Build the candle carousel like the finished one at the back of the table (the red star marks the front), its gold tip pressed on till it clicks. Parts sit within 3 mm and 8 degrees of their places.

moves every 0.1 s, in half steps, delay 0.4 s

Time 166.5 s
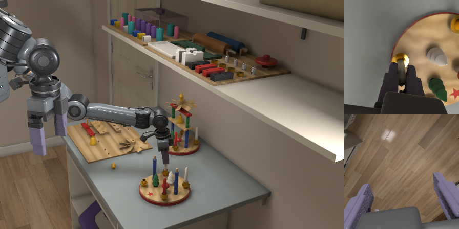C525 R430622464500600500476500403094e373551516 L505741644515599500500501400021e407674644

L499462501500500500504
L497448503
L492446514
L478456537500498500500
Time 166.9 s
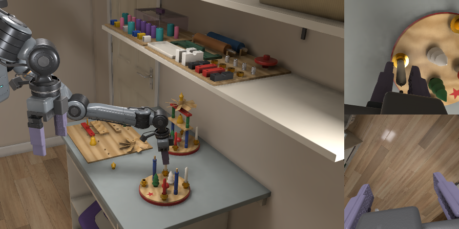C525 R430622464500600500476500403094e373551516 L505740644515599501500501400026e407674644

L465470560501496499500
L455484579501492499500
L451490586501488499500
L450496590501484496500
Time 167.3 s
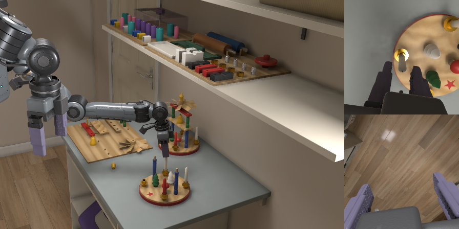C525 R430622464500600500476500403094e373551516 L504730645515599500500501400030e405676644

L449500592501480496500
L449504592500478494500
L450504590501476493500
L449504589503476494500
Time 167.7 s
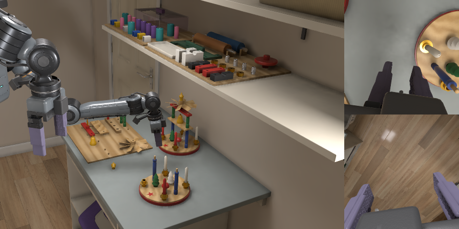C525 R430622464500600500476500403094e373551516 L495725661517599502506501400030e397683650

L450504590503476494500
L452504592503476494500
L449504592501476496500
L449504592503476494500
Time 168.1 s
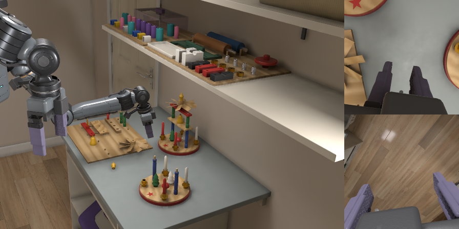C525 R430622464500600500476500403094e373551516 L484725682521598506522501403030e386689655

L450502590503476494500
L447504591503476494500
L450504593503476494500
L449504592504476496500
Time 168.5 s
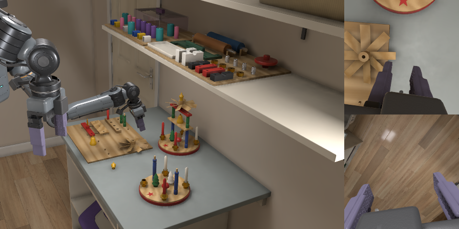C525 R430622464500600500476500403094e373551516 L474726700523597510538501407030e379692659

L450502590504476496500
L449504592503476494500
L449504592504476493500
L447504591505476494500
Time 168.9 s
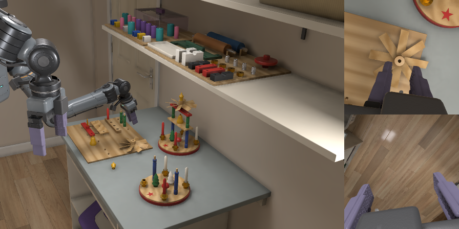C525 R430622464500600500476500403094e373551516 L461727723525595517556500417030e374693663

L446504592504476496500
L447502593504476496500
L450502590504478496500
L447506591504478496500
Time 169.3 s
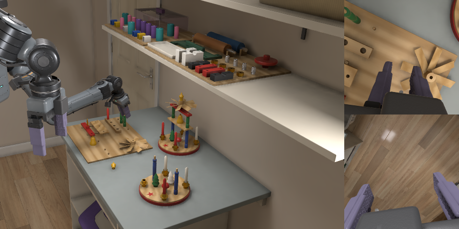C525 R430622464500600500476500403094e373551516 L451727741526594523569499427030e372692667

L447508591506480497500
L447512591506484497500
L451514586504488498500
L455518576504490501500
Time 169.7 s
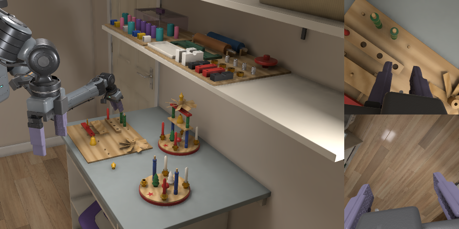C525 R430622464500600500476500403094e373551516 L437729764524592531582498443030e372690674

L462518563503494503500
L473518543503498503500
L485514527
hold
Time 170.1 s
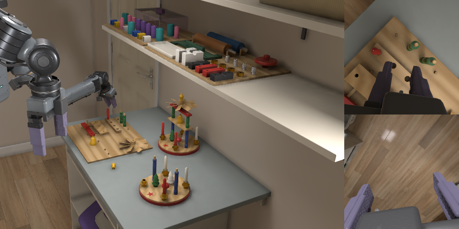C525 R430622464500600500476500403094e373551516 L427731782522590537588497453030e373685683

hold
hold
hold
L499518501
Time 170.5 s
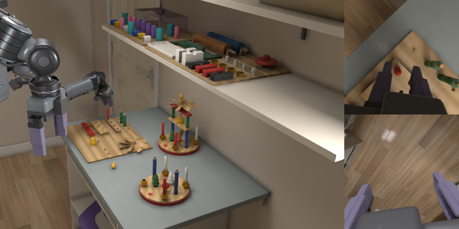C525 R430622464500600500476500403094e373551516 L420735794519590539590500456030e372681690

L499536501
L499544499
L500544500
L500536500
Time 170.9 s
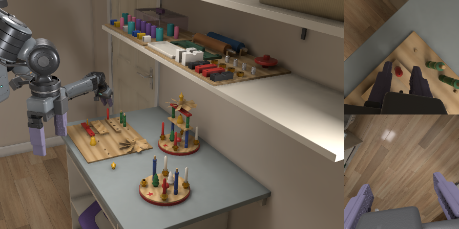C525 R430622464500600500476500403094e373551516 L420735795519590539590500456030e372681690

L500524500
L501512499
L500504500
L500500500
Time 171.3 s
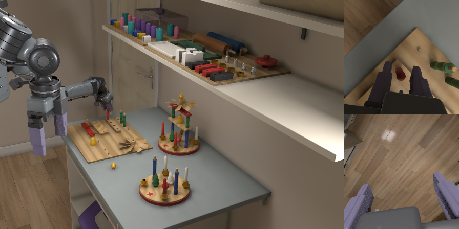C525 R430622464500600500476500403094e373551516 L419744795519590539590500456030e372680691

L500500500499500501480
hold
L500498500500500500500
hold
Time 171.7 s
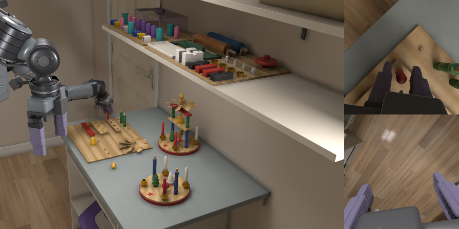C525 R430622464500600500476500403094e373551516 L419748795519590539590500456030e373680692

hold
hold
hold
L500500500500500500497
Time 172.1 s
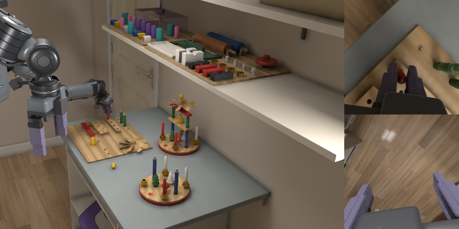C525 R430622464500600500476500403094e373551516 L419748795519590539590500456013e373679692

L500500500500500500497
L500500500500500500497
L500500500500500500497
L500498500500500500497
L500482500500500500497
L500464500500500500497
L504454493500500500497
L508450480500502500497
L517458453499504499497
L526468426499506499497
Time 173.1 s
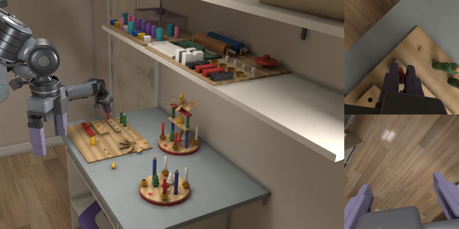C525 R430622464500600500476500403094e373551516 L419745794519590539590500456013e373680692

L534480406499510499497
L537486400500514500497
L538492399501518501497
L537496397500522503497
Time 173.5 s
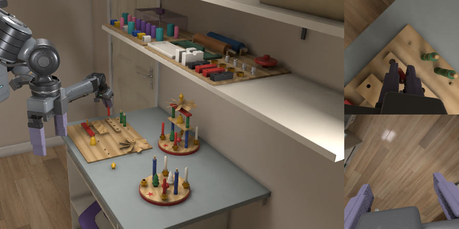C525 R430622464500600500476500403094e373551516 L422735787521590538589499454013e372684686

L538496396500524503497
L538496399501526501497
L538498399501528501497
L538498399501528501497
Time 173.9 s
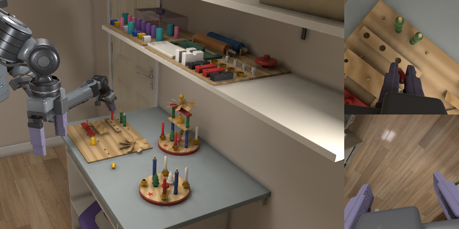C525 R430622464500600500476500403094e373551516 L430731765525590536583500444013e368692672

L538498399500526503497
L537498397500526503497
L538496399501526501497
L538496396500526500497
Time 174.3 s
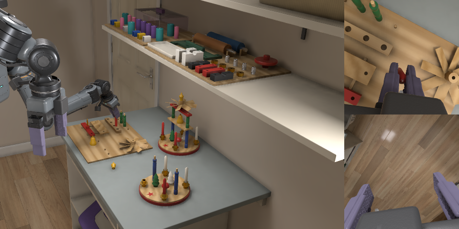C525 R430622464500600500476500403094e373551516 L439730742530590532570502429013e363696660

L540496397500528500497
L538496399500528500497
L537496397500526500497
L538496396500526500497
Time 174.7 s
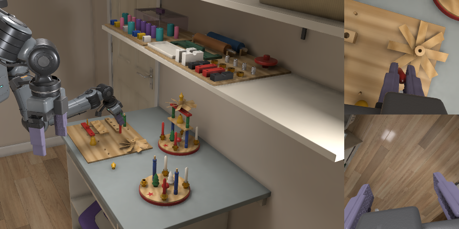C525 R430622464500600500476500403094e373551516 L447730719534590526554504416013e358698652

L537496397500528500497
L537496397500528500497
L537498397500526500497
L537496397499526501497
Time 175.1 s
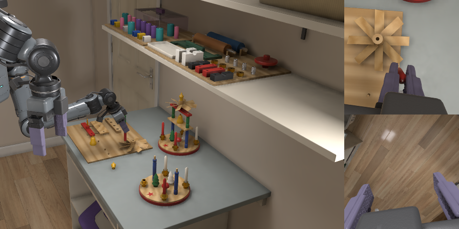C525 R430622464500600500476500403094e373551516 L456729696539590519536504407013e354699648

L537496397497528500497
L538496396499528499497
L537498394500526500497
L535500399500522500497
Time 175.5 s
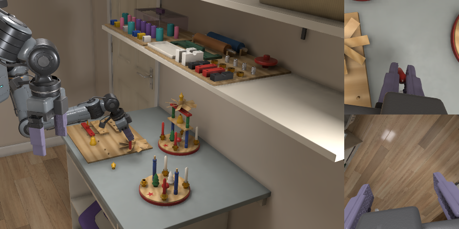C525 R430622464500600500476500403094e373551516 L464728673542590511516505401013e354699647

L535504399499520499497
L535508399496516499497
L534512406494512500497
L529516420494508500497
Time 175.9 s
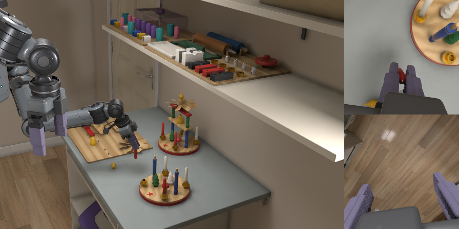C525 R430622464500600500476500403094e373551516 L472727649543590502495505400013e359698645

L520516441496504502497
L512514461497502500497
L505508483497500500497
L498504496499500501497
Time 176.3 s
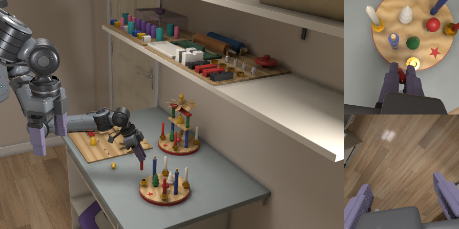C525 R431622464500600500476500403094e373551516 L480730628543590495485502401013e367697642

L500500500500500500497
L500500500500500500497
L500502500500500500497
L500514500499500499497
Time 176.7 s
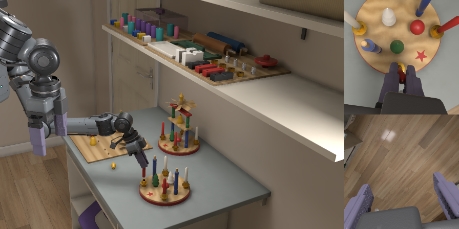C525 R430622464500600500476500403094e373551516 L482732621542590493484500401013e370696639

L499524501499502499497
L499524501500502500497
L501518501501500499497
L501514501501498499497
L497516500500500500506
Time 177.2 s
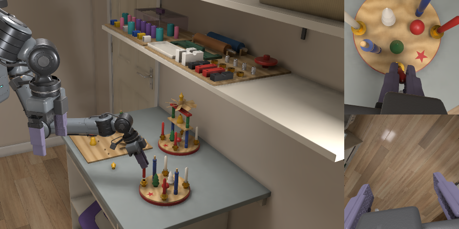C525 R431622464500600500476500403094e373551516 L482733621543590493483500401013e370696639

L500514500
L501512499
L501506499
hold
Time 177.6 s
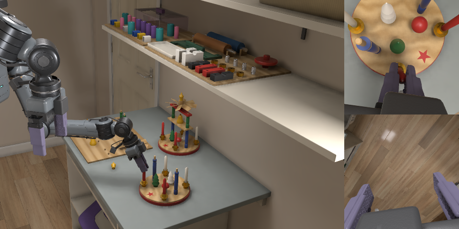C525 R430622464500600500476500403094e373551516 L482738621543590493483500401013e369696639

hold
L500504500500500500513
hold
hold
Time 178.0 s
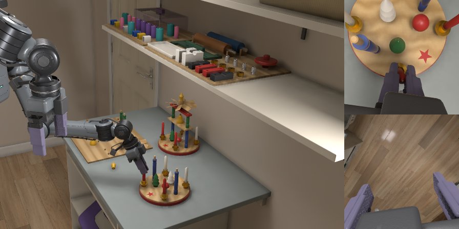C525 R430622464500600500476500403094e373551516 L482740621543590492483500402013e369696639

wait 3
L500488500
L500470500
L499452501500500500540
L500442503500500500540
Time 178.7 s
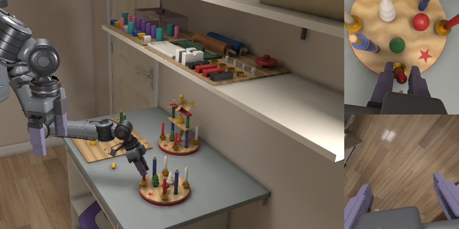C525 R430622464500600500476500403094e373551516 L482741621543590492483500402026e369696639

L492448517501498501530
L480462544503494500500
L467480570501488501500
L460494586502482504500
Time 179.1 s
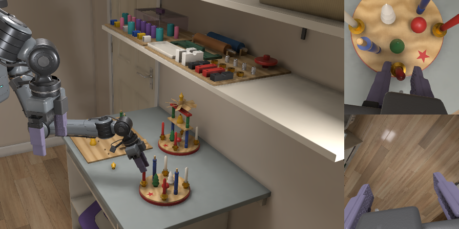C525 R430622464500600500476500403094e373551516 L482735621543590492483500402040e369696639

L460502592502474504500
L459506590500468503500
L460510583497464503500
L465512575496464504500
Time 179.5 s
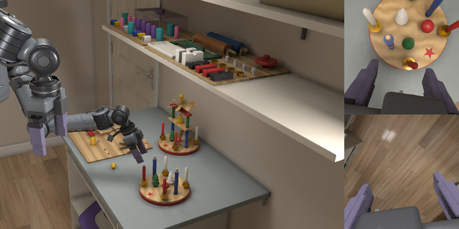C525 R430622464500600500476500403094e373551516 L478726630543590496488501401070e366697642

L469512570496464504500
L468510569497464503500
L465510569497464503500
L468510569497464503500
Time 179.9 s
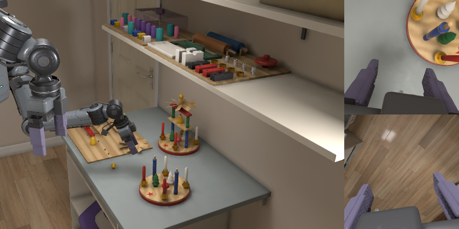C525 R430622464500600500476500403094e373551516 L468727650541591505511500401070e358698648

L468512569497464503500
L468512569497464503500
L465512569497464503500
L466510567497466503500
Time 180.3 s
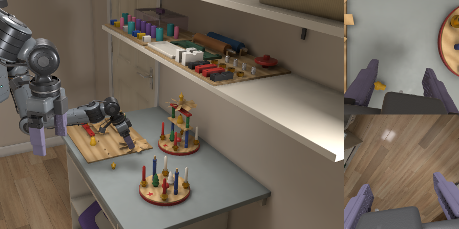C525 R430622464500600500476500403094e373551516 L461729665536593512538498407070e354698653

L466510567497466503500
L466510567499464501500
L466510567499464501500
L466510567497464503500
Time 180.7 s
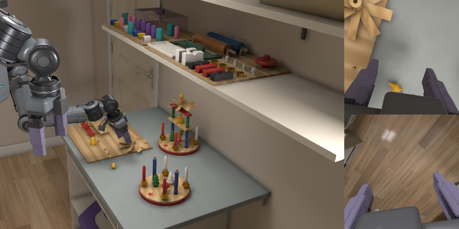C525 R430622464500600500476500403094e373551516 L454732681529594519562497422070e350698658

L466512567497464503500
L466510567499464501500
L465510566499464501500
L466510567499464501500
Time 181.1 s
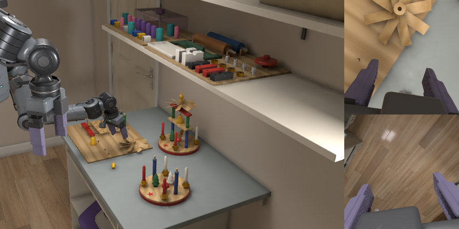C525 R430622464500600500476500403094e373551516 L446734696522594524581496441070e349697662

L466510567500464500500
L468510566500464500500
L466510565500464503500
L468510566499464501500
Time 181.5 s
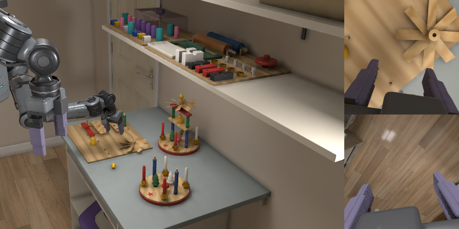C525 R430622464500600500476500403094e373551516 L438737711513595527594497466070e349697666

L466510567500464500500
L466510565500464500500
L465512566500466500500
L464514570500466500500
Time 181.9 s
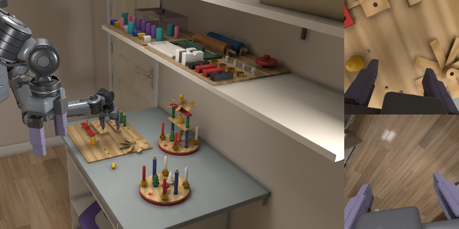C525 R430622464500600500476500403094e373551516 L431739726504595529600497494070e351695670

L461516576501466501500
L457520586500468503500
L458522585500474503500
L463524577500482503500
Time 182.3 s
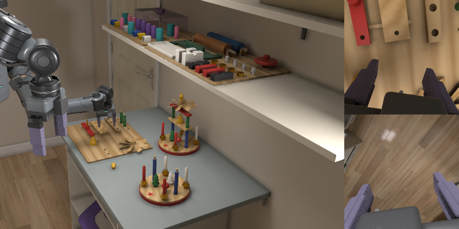C525 R430622464500600500476500403094e373551516 L423742741496596529598497521070e355693674

L471524560500490503500
L480520542
L489512523
L495506509
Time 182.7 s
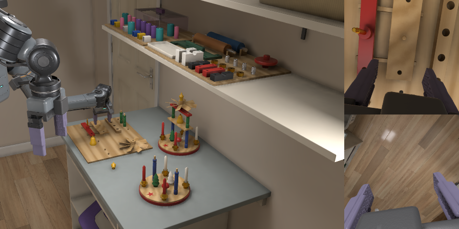C525 R430622464500600500476500403094e373551516 L414746759488596527590499544070e362690680

hold
hold
L500514500
L499530501
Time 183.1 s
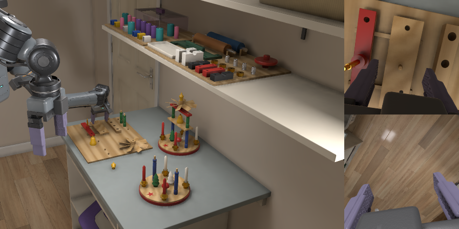C525 R430622464500600500476500403094e373551516 L409750769486596526588500548070e367687684

L499536499
L499534499
L500528500
L500520500
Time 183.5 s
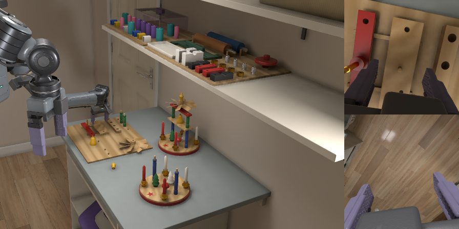C525 R430622464500600500476500403094e373551516 L409752769486595526588500548070e367687683

L501510499
hold
L500500500
L499500501500500500480
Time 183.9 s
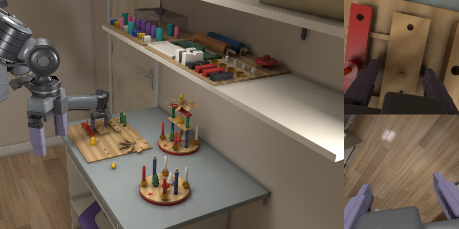C525 R430622464500600500476500403094e373551516 L409759769486596526588500548070e369686683

hold
L500500500
hold
hold
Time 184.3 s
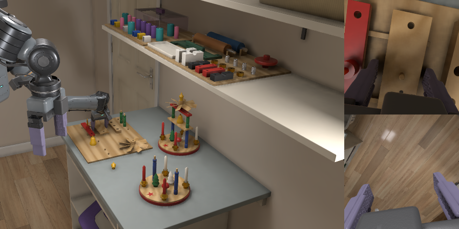C525 R430622464500600500476500403094e373551516 L409761769486596526588500548070e370686683

hold
hold
L500500500500500500496
hold
